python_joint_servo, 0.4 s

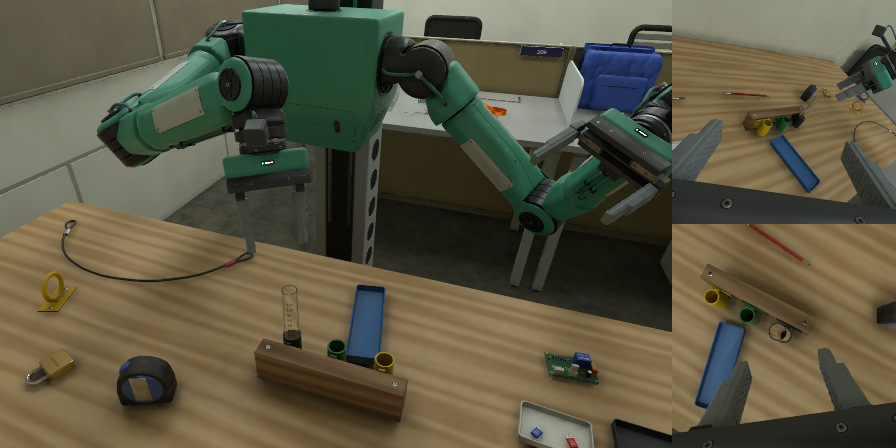R joints 76 -3 -64 84 -122 95 35, 603 176 987, 29 26 -92, 65 -76 -1, 62. L joints 1 46 53 111 -76 94 -15, 441 538 1073, 70 -62 -35, -54 -78 31, 110. Torso joints 566. Camera 1033 443 1319, -79 -33 -52, -39 92 1
right.servo_j([1.321, -0.047, -1.117, 1.465, -2.135, 1.657, 0.618])
right.gripper.move(0.062)
left.servo_j([0.023, 0.808, 0.932, 1.934, -1.334, 1.637, -0.253])
left.gripper.move(0.110)
torso.move(0.566)

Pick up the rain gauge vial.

right.servo_j([1.301, -0.086, -1.140, 1.405, -2.174, 1.643, 0.617])
left.servo_j([0.022, 0.806, 0.933, 1.934, -1.334, 1.638, -0.254])
